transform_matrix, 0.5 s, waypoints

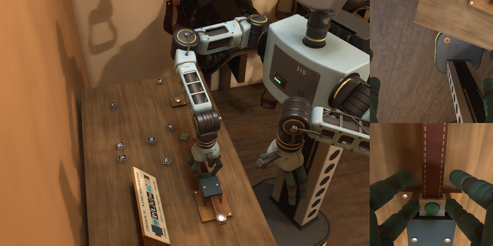R 448 1 69, 0 0 -100, -95 30 0, 35, tips 19 -26 131, 19 26 131, -19 22 134, -19 -20 134. L 400 260 269, 0 0 -100, 0 -100 0, 112, tips 19 66 131, 19 -66 131, -19 -66 131, -19 66 131. Base. Camera 924 654 1071, -38 -61 -70, -84 54 -1
right matrix: -0.298 -0.955 -0.003 0.448 -0.955 0.298 0.001 0.001 0.000 0.003 -1.000 0.069; gripper: 0.035; thumb: 0.019 -0.026 0.131; index: 0.019 0.026 0.131; middle: -0.019 0.022 0.134; ring: -0.019 -0.020 0.134
left matrix: 1.000 0.001 -0.002 0.400 0.001 -1.000 0.000 0.260 -0.002 0.000 -1.000 0.269; gripper: 0.112; thumb: 0.019 0.066 0.131; index: 0.019 -0.066 0.131; middle: -0.019 -0.066 0.131; ring: -0.019 0.066 0.131
base: 0.000 0.000 0.000

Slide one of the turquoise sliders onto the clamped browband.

right matrix: -0.256 -0.967 -0.004 0.444 -0.967 0.256 0.000 -0.018 0.001 0.004 -1.000 0.086; gripper: 0.041; thumb: 0.019 -0.030 0.131; index: 0.019 0.030 0.131; middle: -0.019 0.025 0.134; ring: -0.019 -0.023 0.134
left matrix: 1.000 0.001 -0.003 0.400 0.001 -1.000 0.000 0.262 -0.003 0.000 -1.000 0.269
